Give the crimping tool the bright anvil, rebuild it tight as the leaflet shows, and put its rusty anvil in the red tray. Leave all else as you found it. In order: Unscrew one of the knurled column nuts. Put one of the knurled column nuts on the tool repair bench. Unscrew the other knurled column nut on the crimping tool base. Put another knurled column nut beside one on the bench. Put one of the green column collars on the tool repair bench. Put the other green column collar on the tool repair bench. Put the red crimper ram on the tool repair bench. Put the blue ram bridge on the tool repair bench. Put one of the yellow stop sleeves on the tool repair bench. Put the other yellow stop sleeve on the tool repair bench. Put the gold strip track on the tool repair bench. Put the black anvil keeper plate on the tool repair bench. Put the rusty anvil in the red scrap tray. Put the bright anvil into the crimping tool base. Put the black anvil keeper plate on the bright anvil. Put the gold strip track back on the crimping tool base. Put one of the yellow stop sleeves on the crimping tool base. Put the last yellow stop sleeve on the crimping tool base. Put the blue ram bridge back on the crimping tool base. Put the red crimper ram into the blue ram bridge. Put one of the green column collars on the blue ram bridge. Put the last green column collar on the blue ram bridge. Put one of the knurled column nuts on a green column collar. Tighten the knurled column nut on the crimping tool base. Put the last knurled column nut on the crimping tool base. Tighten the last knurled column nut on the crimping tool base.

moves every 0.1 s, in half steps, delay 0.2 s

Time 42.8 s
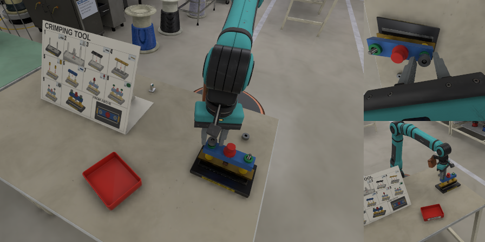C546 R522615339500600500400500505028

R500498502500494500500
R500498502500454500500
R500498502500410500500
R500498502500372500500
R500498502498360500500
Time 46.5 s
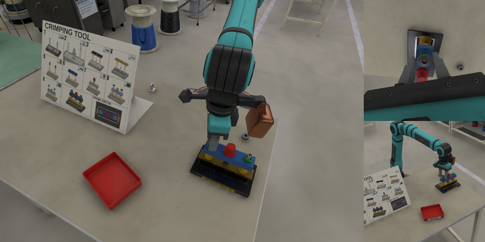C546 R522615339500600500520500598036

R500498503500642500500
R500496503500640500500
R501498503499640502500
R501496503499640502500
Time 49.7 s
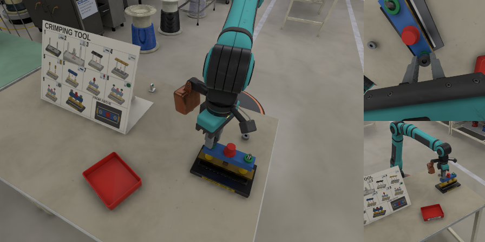C546 R522615339500600500441500419024

R500498502498358500500
R500498502498358500500
R500498502498358500500
R501498503498358499500
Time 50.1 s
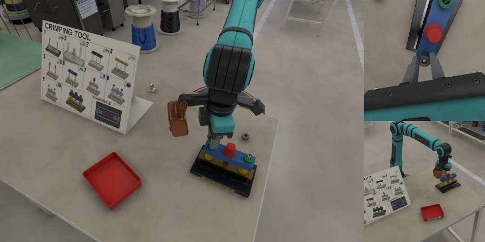C546 R522615339500600500521500402024

R500498503498360499500
R501498501499360499500
R501498502499360498500
R501498502500358500500
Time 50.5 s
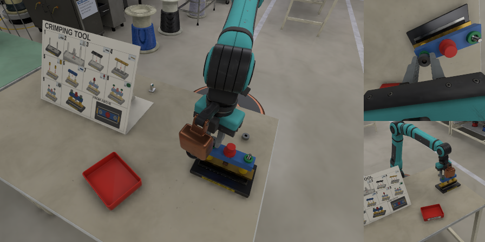C546 R522615339500600500587500451024

R500498502498358500500
R500498502498358500500
R501498503500358500500
R501498503500358500500
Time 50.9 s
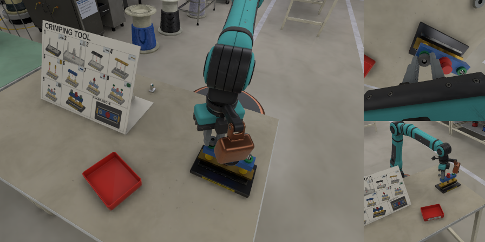C546 R522615339500600500595500531024

R500498503500358500500
R500498503500358500500
R501498502500360500500
R500498502500360500500
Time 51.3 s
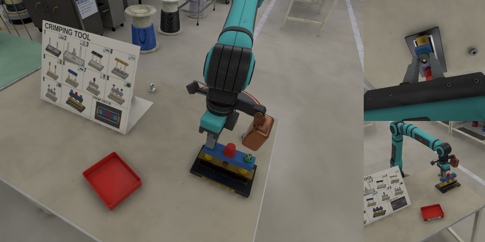C546 R522615339500600500540500592023

R500498502500366500500
R500498502500404500500
R499498502500458500513
R501498503500532500500
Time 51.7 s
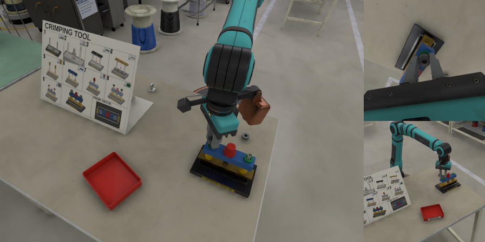C546 R522615339500600500460500592023

R500498503500590500500
R501498503500626500500
R499496502500640500500
R500496502500642500500
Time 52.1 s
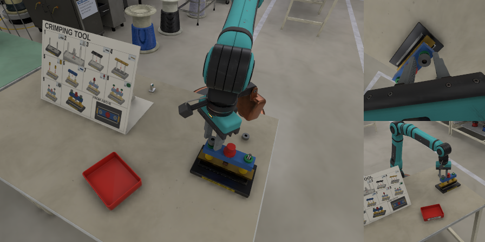C546 R522615339500600500459500591036

R500496502500642500500
R500498502500642500500
R501498502500642500500
R500498503500642500500
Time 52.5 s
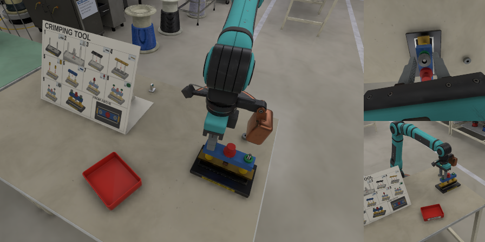C546 R522615339500600500540500592036

R500496503500640500500
R501496503498640499500
R499498502498640499500
R500498502500642500500
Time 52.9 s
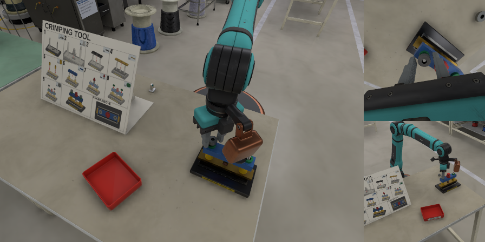C546 R522615339501600500595499532036

R500498502500642500500
R501498502503642501500
R499496503501642502500
R500496503501642501500
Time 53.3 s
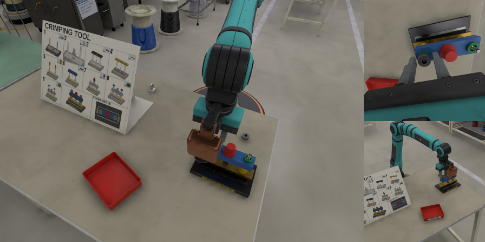C546 R522615339501600500587499451036

R500498503500640500500
R501498503500640500500
R500498502500640500500
R500496502500642500500
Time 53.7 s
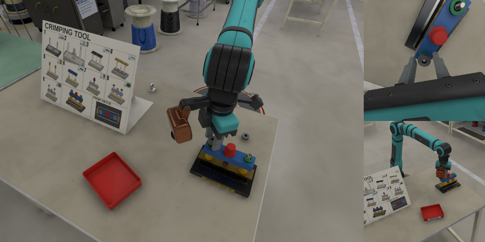C546 R522615339500600500521500402036

R500498502500642500500
R501498502501642497500
R500498503502642499500
R499498501501642499500
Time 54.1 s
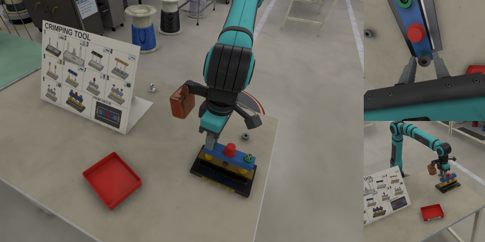C546 R522615339500600499442499419036

R499496502500634500500
R501496503500594500500
hold
R500498502500514498500
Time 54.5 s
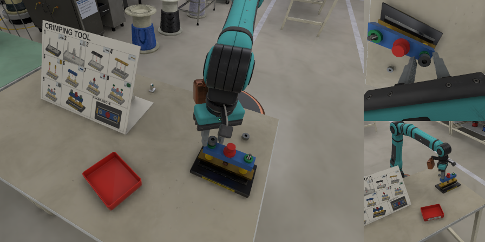C546 R522615339500600500401500488036

hold
hold
R500498502500452500464
R500496504500406502500
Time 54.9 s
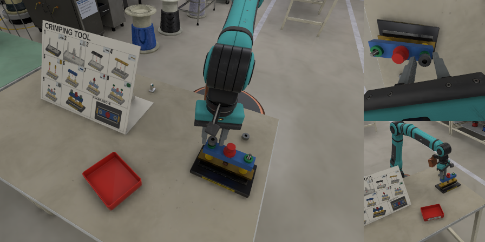C546 R522615339501600500401501510036

R500496502500368502500
R500498502500360502500
R501498503500358500500
R501498503497358501500
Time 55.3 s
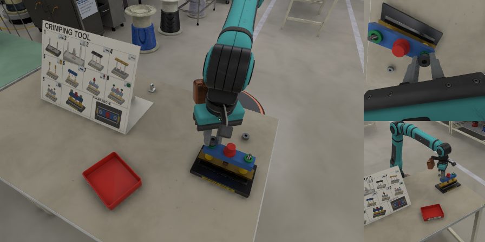C546 R522615339500600500405500469023

R500498503497358500500
R500498503498358501500
R499498503498358501500
R500496502498360500500
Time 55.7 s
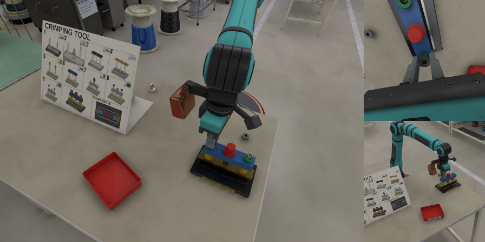C546 R522615339501600500460500408023

R500496502498360500500
R500496502498360500500
R499496502498358499500
R499496502498358499500
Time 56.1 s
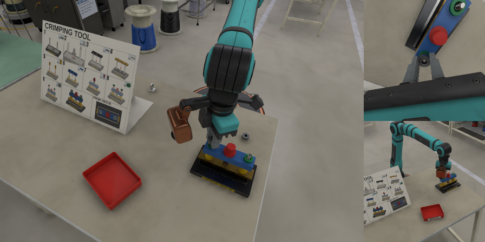C546 R522615339500600500541500409023

R500498500497358500500
R501498502497358499500
R501498502497358499500
R500498502498358498500
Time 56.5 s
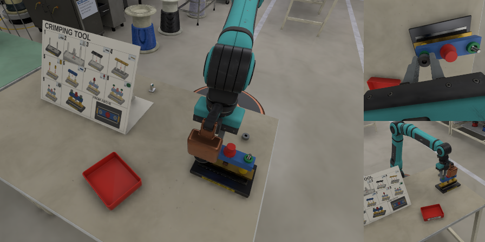C546 R522614339500600500595500469023

R500498502498360500500
R502498501500360500500
R502496501500358500500
R501496501500358500500
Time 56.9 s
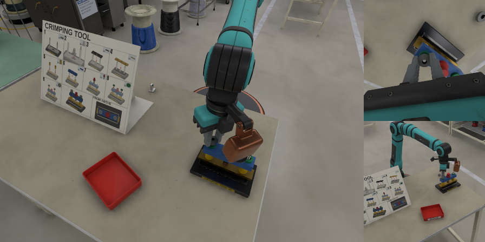C546 R522614339500600500586500550023

R501496502500358500500
R501496502500358500500
R500496502500358500500
R502496502500366500500
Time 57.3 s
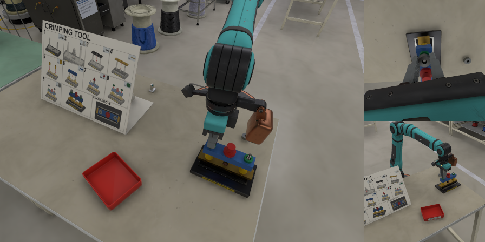C546 R522614339500600500520500598023

R502496502500406500500
R501498503500458500513
R501498503500532500500
R500498503500590500500
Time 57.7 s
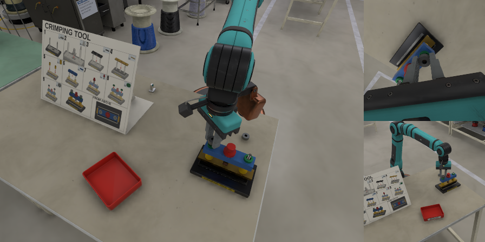C546 R522614339500600500446500584023

R501496503500628500500
R499496502500640500500
R500496502500642498500
R500498502500642498500
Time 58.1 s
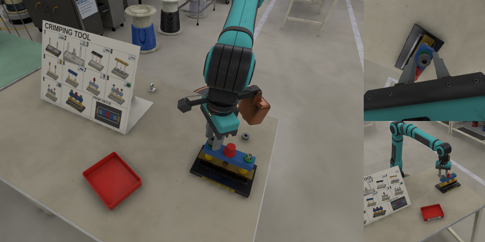C546 R522614339500600500478500598036

R500498502500642498500
R501498502500642500500
R500498503498640501500
R500498503499640501500
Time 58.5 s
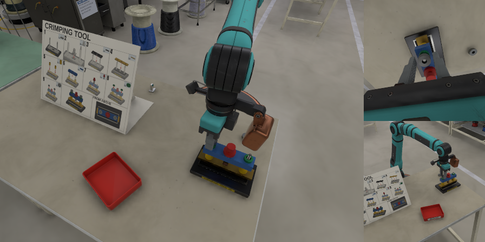C546 R522614339501600500558499581036

R501496503500640500500
R501496503500642500500
R500498502500642500500
R500498502500642500500
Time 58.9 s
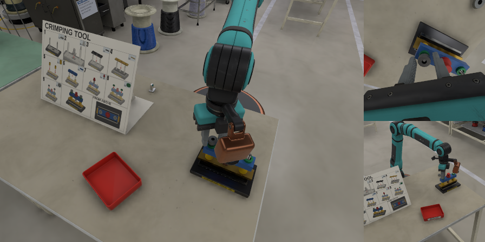C546 R522614339500600500599500512036

R501498502500642500500
R499496503500642500500
R500498503501640499500
R500496503501640498500
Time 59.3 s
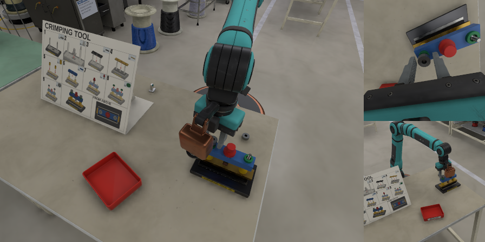C546 R522614339501600499575499434036

R499498502501640498500
R500498502502642500500
R500498502502642500500
R500498502502642500500
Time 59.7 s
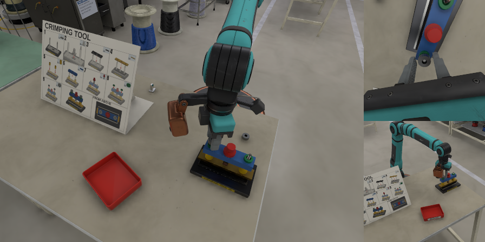C546 R522614339501600499501499400036

R501496502500642500500
R500496503500642500500
R500496503500640500500
R499498502501632498500
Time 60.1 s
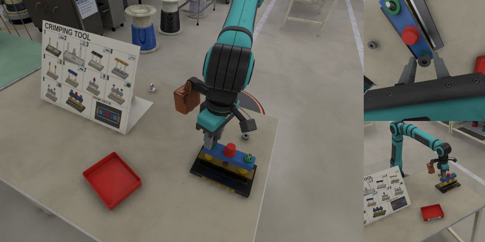C546 R522614339501600499426500433036

R499498502501594498500
R500498502500550498500
hold
R500498502500502500500
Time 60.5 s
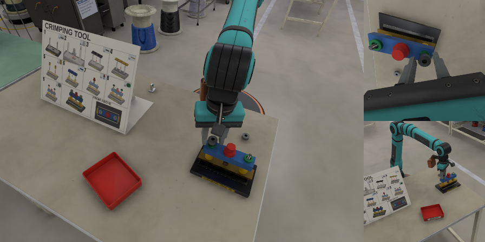C546 R522614339500600499400500503036

R500498502
hold
R500496502500492500464
R500496502500454500500
R500498502500408500500
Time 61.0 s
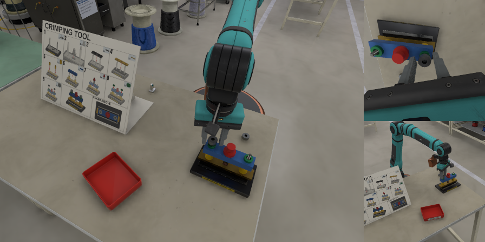C546 R522614339500600499400500510036

R500498502500372500500
R500498502500360500500
R499498502499358502500
R501498503499358502500
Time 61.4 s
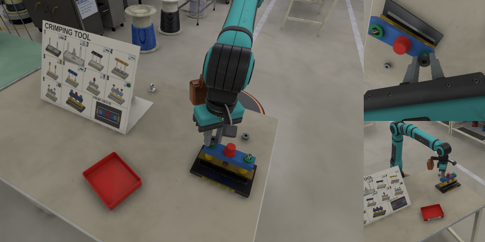C546 R522614339501600500409501459023

R500498503499358501500
R500498503498360501500
R501498502498360501500
R500498502498360500500
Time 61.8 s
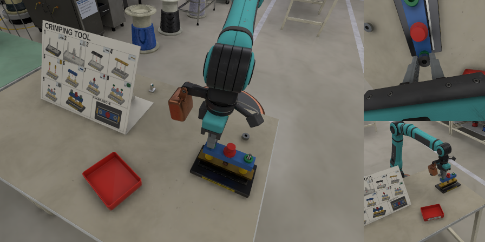C546 R522614339500600500470500405023

R500498502498358500500
R500498502498358500500
R499498502498358499500
R499498502498358499500
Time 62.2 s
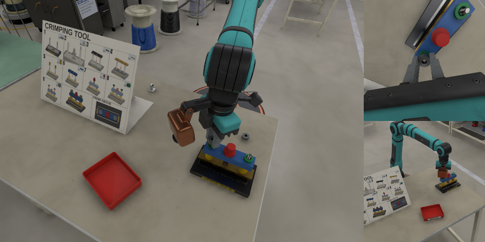C546 R522614339500600500550500414023

R501498501499358499500
R501498502497358499500
R501498502497358499500
R500498502498360498500
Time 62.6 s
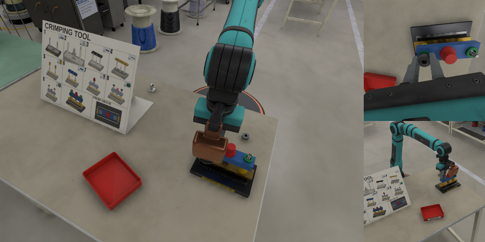C546 R522614339500600500598500480023

R500498502500360498500
R501498503500360500500
R502498501500358500500
R501498501500358500500
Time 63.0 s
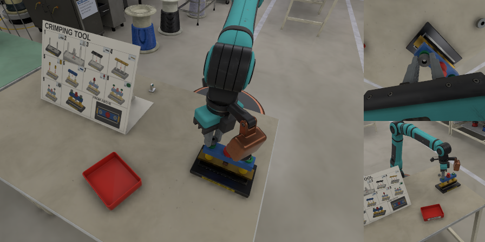C546 R522614339500600500581500559023

R501498502500358500500
R501498502500358500500
R500498502500358500500
R500498502500366500500
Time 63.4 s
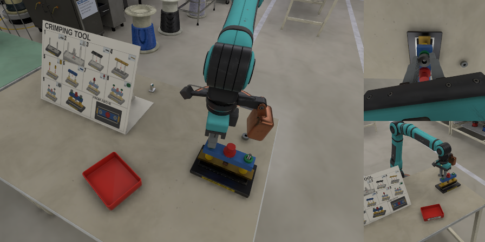C546 R522614339500600499510501599023

R502498502500406500500
R501498503500458500513
R501498503500532500500
R500498503500590500500
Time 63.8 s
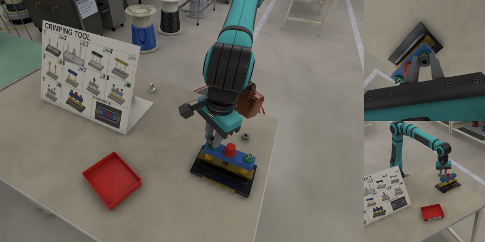C546 R522614339500600500443501582023

R501496503500628500500
R499496502500640500500
R500496502500642498500
R500498502500642498500
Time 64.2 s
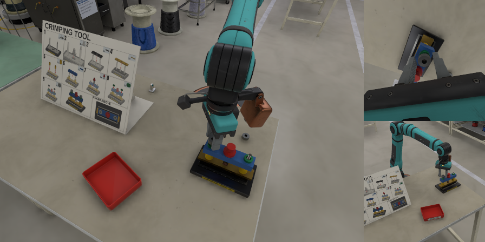C546 R522614339500600500489500599036

R500498502500642498500
R501498502500640500500
R500496503500640500500
R500496503500640500500
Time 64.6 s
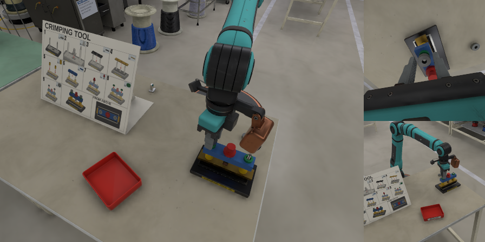C546 R522614339501600500566499575036

R501496503500642500500
R499498502500642500500
R500498502500642500500
R500498502500642500500
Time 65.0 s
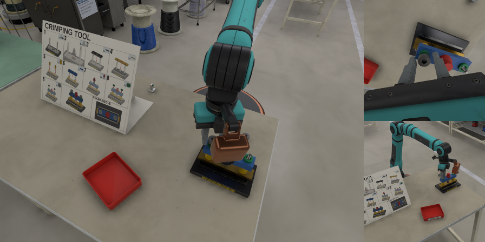C546 R522614339501600500600499501036

R501498502500642500500
R499498503501640502500
R500498503501640501500
R500496503503640500500
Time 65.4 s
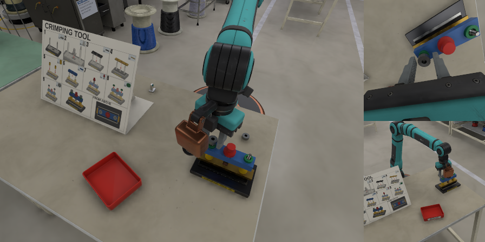C546 R522614339501600499567499426036

R501496503501642498500
R500496502500642498500
R500498502500642500500
R500498502500642500500
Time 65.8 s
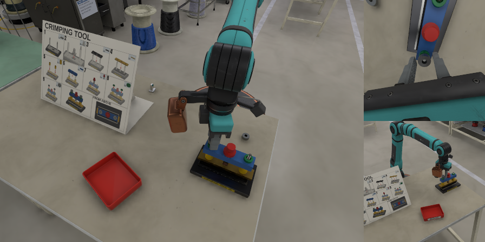C546 R522614339501600500491500400036

R501498502502640499500
R500498503502640499500
R500498503501640499500
R499498502500634500500
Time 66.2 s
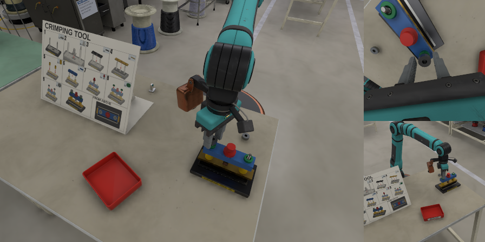C546 R522614339500600499420500440036

R499496502500596500500
R500496502500542500464
R500498502500470500500
R500498502500412500500
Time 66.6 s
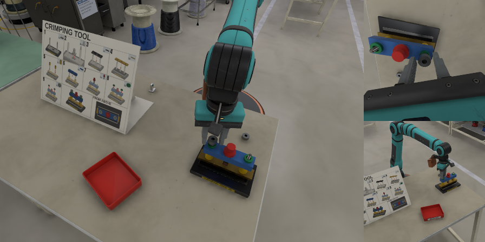C546 R522614339500600499400500507036

R500498502500376500500
R500496502500362500500
R501496503500360500500
R501496503500360500500
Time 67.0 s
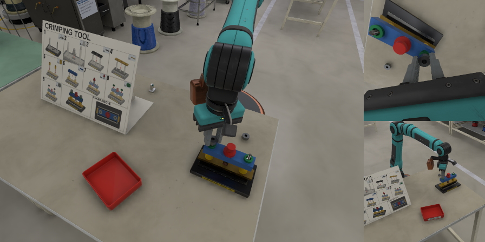C546 R522614339500600500408500460023

R500496503499362502500
R500496503498362501500
R501496502498362501500
R500496502498360500500
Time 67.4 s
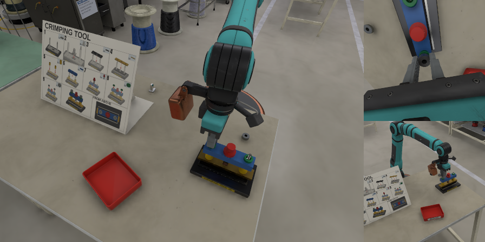C546 R522614339500600500467500406023

R500496502498360500500
R500496502498362500500
R499496502498362499500
R501494503497362501500
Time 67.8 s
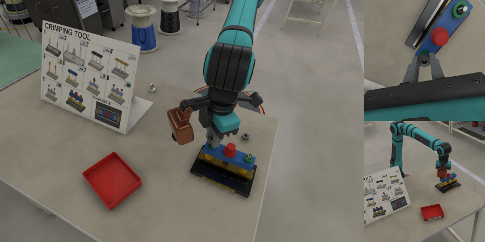C546 R522614339500600500547500412023

R501494501497360500500
R501494502497362499500
R501494502497362499500
R500494502498362500500
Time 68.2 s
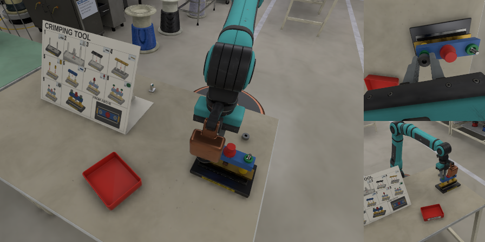C546 R522614339500600500597500474023

R500494502498360500500
R500494502498360500500
R501494503498362499500
R502494501500362500500
